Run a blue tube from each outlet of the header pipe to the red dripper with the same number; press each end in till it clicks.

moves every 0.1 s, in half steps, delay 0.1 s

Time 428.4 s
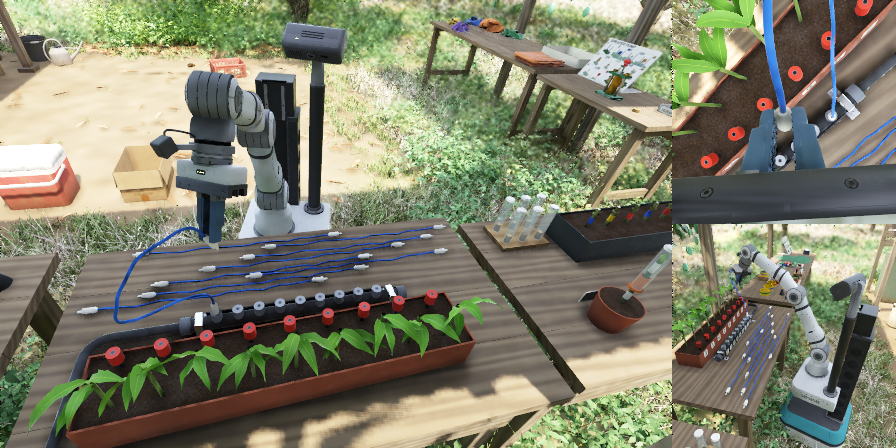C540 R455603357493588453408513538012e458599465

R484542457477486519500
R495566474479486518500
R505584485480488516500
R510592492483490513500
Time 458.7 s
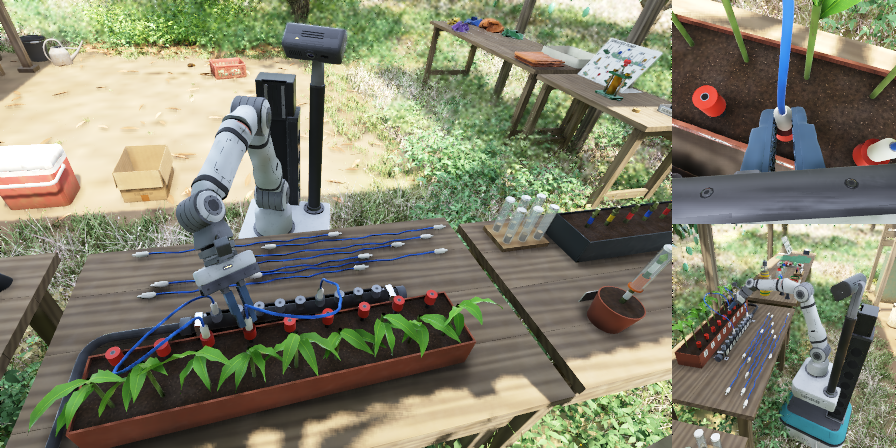C540 R472646349542571444421499439012e455594475

R498494501
hold
hold
R498494501500500500516
hold
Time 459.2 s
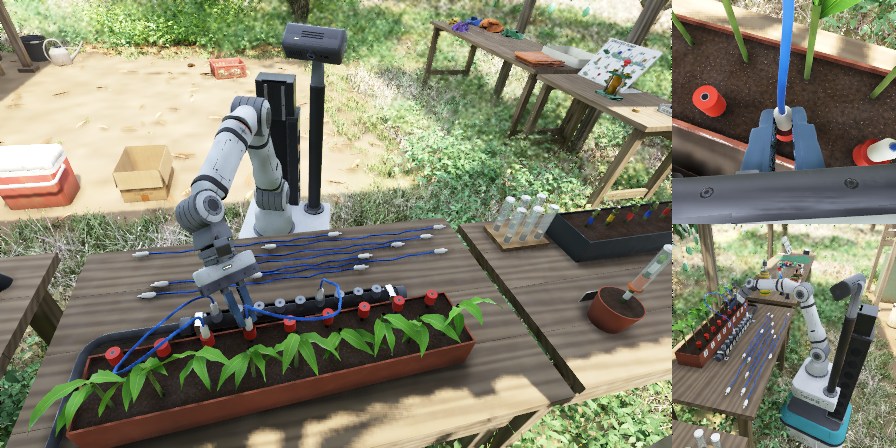C540 R472646349543571445421499439012e455594474

hold
hold
hold
hold
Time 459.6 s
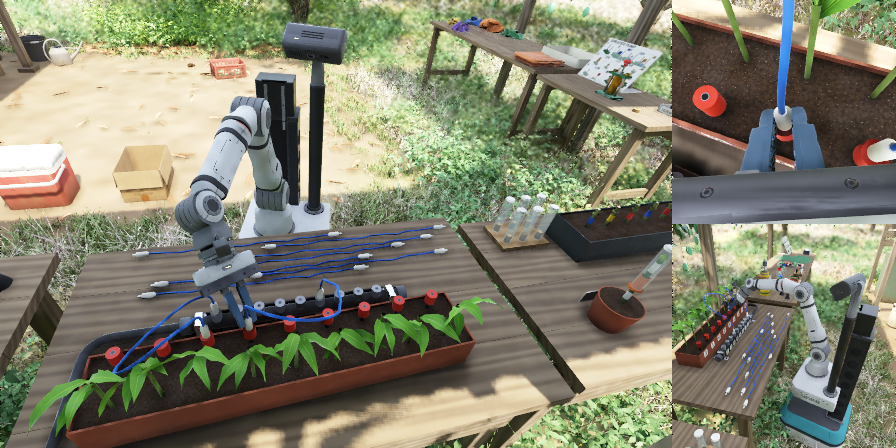C540 R472646349543571444421499439017e455594474

R500502500
hold
hold
hold
R496494506
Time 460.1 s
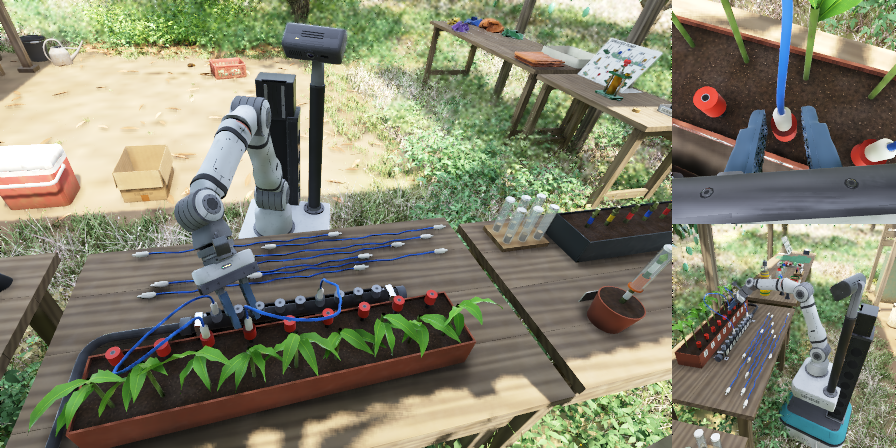C540 R472646349543571444421499439028e455594475

R490484514
R486474525502504499500
R480466533508508497500
R477460542513512495500
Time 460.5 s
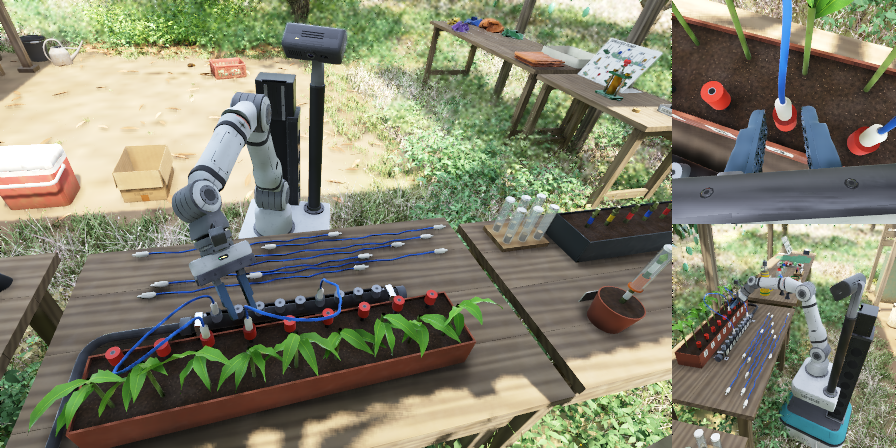C540 R469640354542572445419501441028e454592479

R475458548519516493500
R476460551523520492500
R479462553526524490500
R481466554528524490500
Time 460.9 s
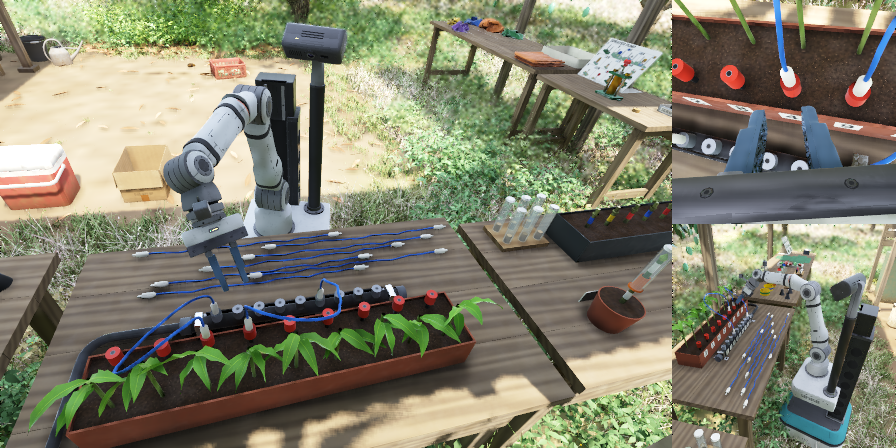C540 R464632364539578451412515455028e454590486

R487470552528524490500
R497482550528524490500
R511496553526524490500
R522510554526524490500
